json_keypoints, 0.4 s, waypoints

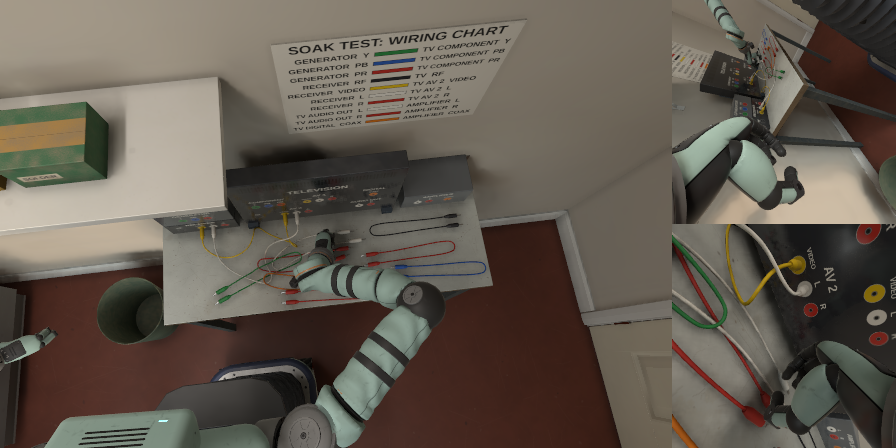R 502 -314 33, 1 -40 -91, 100 1 1, 10, tips 14 24 91, 15 55 92, 5 37 62. L 346 401 125, 39 12 -91, -30 95 0, 8, tips 15 -24 91, 15 -54 92, 6 -36 62. Base. Camera 228 -286 1218, 28 -3 -96, -12 -99 0
{"right": {"points": [501.5, -265.0, 143.2, 487.7, -313.7, 33.3, 517.2, -313.5, 33.5], "thumb": [14.4, 23.9, 90.6], "index": [14.9, 55.2, 91.7], "middle": [5.0, 36.8, 62.4]}, "left": {"points": [299.5, 386.4, 234.2, 341.9, 414.5, 124.6, 350.4, 387.4, 124.6], "thumb": [14.8, -24.1, 90.6], "index": [14.5, -54.3, 91.7], "middle": [5.5, -36.1, 61.9]}, "base": [0.0, 0.0, 0.000]}

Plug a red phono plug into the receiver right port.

{"right": {"points": [503.7, -261.9, 112.2, 488.2, -311.0, 2.8, 518.0, -311.5, 2.9], "thumb": [14.4, 23.7, 90.6], "index": [14.9, 55.3, 91.7], "middle": [5.7, 37.0, 62.3]}, "left": {"points": [299.6, 386.6, 234.0, 342.0, 414.8, 124.4, 350.6, 387.5, 124.4], "thumb": [14.6, -24.6, 91.0], "index": [14.5, -53.5, 91.7], "middle": [5.5, -36.2, 61.5]}, "base": [0.1, 0.6, 0.000]}
